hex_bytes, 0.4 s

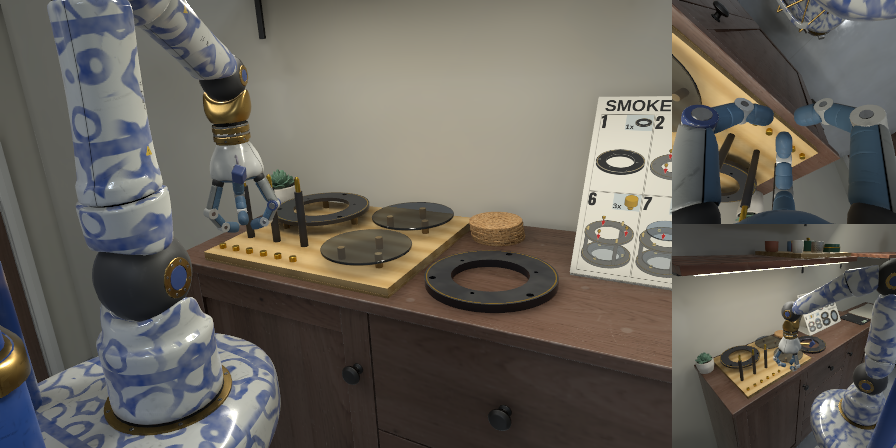R -185 321 949, -1 100 0, -95 -1 30, 24, tips 0 -20 132, 17 10 132, -17 10 132. Base. Camera 431, -3 33 94, 100 9 0

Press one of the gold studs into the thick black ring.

8027FA80480A7FD800D3E8008008008008008008008008009E863D895
